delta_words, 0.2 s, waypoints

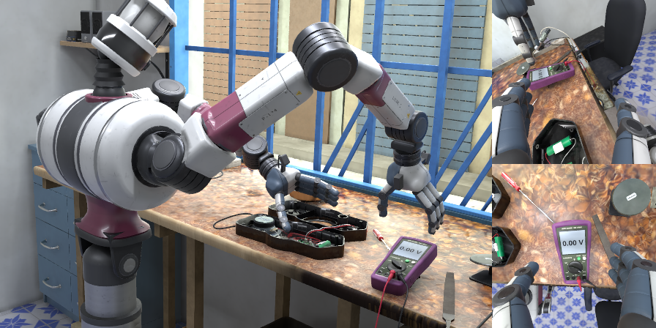R 391 451 1379, 16 96 21, 79 0 -62, 112, tips 0 -66 145, 23 64 147, 0 64 147, -23 64 146. L 170 473 1475, 59 48 -65, -81 40 -43, 126, tips 0 76 145, 23 -74 147, 0 -74 147, -23 -74 147. Camera 1591, 1 23 97, 100 -2 0

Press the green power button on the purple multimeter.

R right 0 close 1t500500500i500501500m500500500r500500500 L right 0t500500500r500500500
